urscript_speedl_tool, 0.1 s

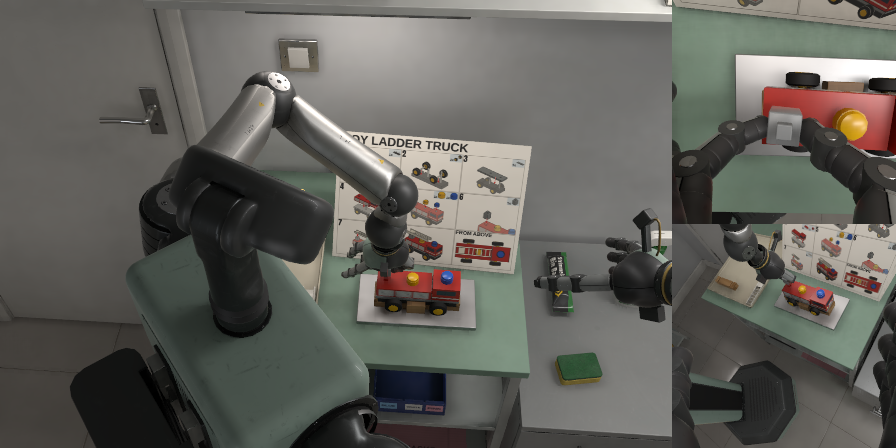R 338 932 679, -51 61 60, 85 24 47, 126, tips 0 -75 145, 23 74 147, 0 74 147, -23 74 147. L 67 1315 973, 3 95 31, 99 1 -13, 15, tips 0 17 144, 23 -78 145, 0 -16 146, -23 -84 143. Base. Camera 1443, -2 77 64, 100 3 0

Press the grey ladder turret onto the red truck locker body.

speedl(in_tool([0.003, -0.001, 0.003, 0.00, 0.00, 0.00]), a=5) # right
rq_move(0) # right
set_thumb([0.000, 0.000, 0.000]) # right
set_index([0.000, 0.000, 0.000]) # right
set_middle([0.000, 0.000, 0.000]) # right
set_ring([0.000, 0.000, 0.000]) # right
speedl(in_tool([0.002, -0.002, 0.001, 0.00, 0.00, 0.00]), a=5) # left
rq_move(254) # left
set_thumb([0.000, 0.000, 0.000]) # left
set_index([0.000, 0.000, 0.000]) # left
set_middle([0.000, 0.000, 0.000]) # left
set_ring([0.000, 0.000, 0.000]) # left
set_base([0.000, 0.000, 0.00])
